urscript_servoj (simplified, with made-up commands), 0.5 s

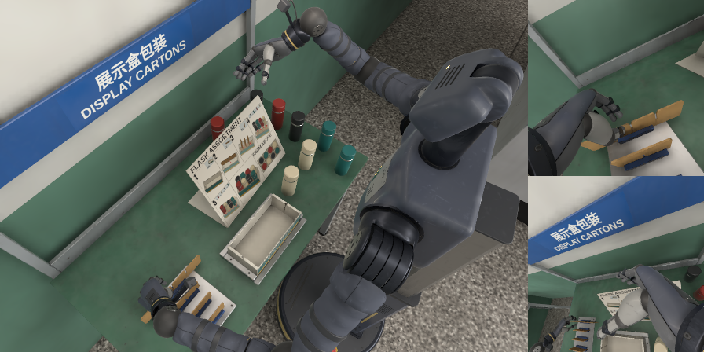R joints 55 41 -26 112 -110 83 -86, 556 -127 1348, 4 86 -51, 89 -26 -37, 96, tips 15 -12 123, 21 106 124, 4 106 125, -13 107 122, -28 104 102. L joints 8 41 -3 74 71 -48 -23, 538 419 927, 6 -28 -96, -99 10 -9, 15, tips 15 -31 125, 23 -61 125, 6 -62 126, -10 -40 66, -22 -39 60. Torso joints 896. Base. Camera 178 531 2024, 23 -48 -85, -87 -49 4
right: servoj([0.9566, 0.7185, -0.4521, 1.9625, -1.9260, 1.4512, -1.4960])
right: rq_move(0)
right: set_thumb([0.015, -0.012, 0.123])
right: set_index([0.021, 0.106, 0.124])
right: set_middle([0.004, 0.106, 0.125])
right: set_ring([-0.013, 0.107, 0.122])
right: set_little([-0.028, 0.104, 0.102])
left: servoj([0.1310, 0.7106, -0.0467, 1.2916, 1.2405, -0.8307, -0.3955])
left: rq_move(215)
left: set_thumb([0.015, -0.031, 0.125])
left: set_index([0.023, -0.061, 0.125])
left: set_middle([0.006, -0.062, 0.126])
left: set_ring([-0.010, -0.040, 0.066])
left: set_little([-0.022, -0.039, 0.060])
set_torso([0.896])
set_base([0.000, 0.000, 0.0000])

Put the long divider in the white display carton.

right: servoj([0.9564, 0.7182, -0.4520, 1.9615, -1.9255, 1.4508, -1.4970])
left: servoj([0.1375, 0.6994, -0.0530, 1.2701, 1.2368, -0.8199, -0.4120])
left: set_thumb([0.015, -0.032, 0.125])
left: set_middle([0.006, -0.062, 0.125])
left: set_little([-0.021, -0.039, 0.060])
set_base([0.000, 0.000, -0.0002])
